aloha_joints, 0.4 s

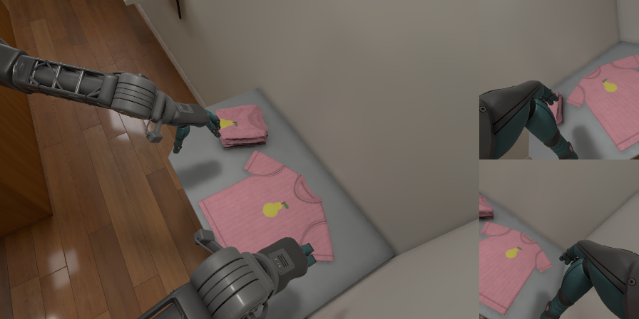R joints -14 22 0 108 17 -56 8, 455 -325 261, 0 0 -100, 100 0 0, 96, tips 15 -12 123, 21 106 124, 4 106 125, -13 107 122. L joints 6 12 -45 94 -15 -65 51, 458 39 226, 0 0 -100, -100 0 0, 96, tips 15 12 123, 21 -106 124, 4 -106 125, -13 -107 122. Torso joints 693. Base. Camera 332 -381 816, 28 45 -85, 87 -49 2
[0.112, 0.213, -0.780, 1.644, -0.255, -1.130, 0.887, 1.00, 0.015, 0.012, 0.123, 0.021, -0.106, 0.124, 0.004, -0.106, 0.125, -0.013, -0.107, 0.122, -0.239, 0.387, -0.004, 1.881, 0.288, -0.978, 0.144, 1.00, 0.015, -0.012, 0.123, 0.021, 0.106, 0.124, 0.004, 0.106, 0.125, -0.013, 0.107, 0.122, 0.693, 0.000, 0.000, 0.000]

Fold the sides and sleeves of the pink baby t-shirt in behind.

[0.122, 0.206, -0.778, 1.632, -0.251, -1.129, 0.882, 0.82, 0.015, 0.000, 0.124, 0.021, -0.091, 0.125, 0.004, -0.094, 0.125, -0.013, -0.095, 0.122, -0.222, 0.382, -0.012, 1.867, 0.283, -0.980, 0.144, 0.82, 0.015, 0.000, 0.124, 0.021, 0.091, 0.125, 0.004, 0.094, 0.125, -0.013, 0.095, 0.122, 0.693, 0.000, 0.000, 0.000]
